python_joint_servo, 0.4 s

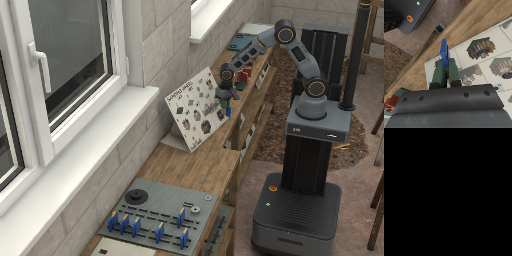R joints 75 27 109 0 43 48, 169 -422 153, 0 -1 -100, 84 -54 1, 9. Torso joints 489. Base. Camera 2384 151 1437, -80 -27 -53, -32 95 0
arm.servo_j([1.317, 0.464, 1.904, -0.004, 0.759, 0.830])
arm.gripper.move(0.009)
torso.move(0.489)
base.move(0.000, 0.000, 0.000)

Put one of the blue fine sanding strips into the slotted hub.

arm.servo_j([1.316, 0.465, 1.903, -0.005, 0.760, 0.832])
arm.gripper.move(0.000)
base.move(-0.094, 0.000, -0.001)
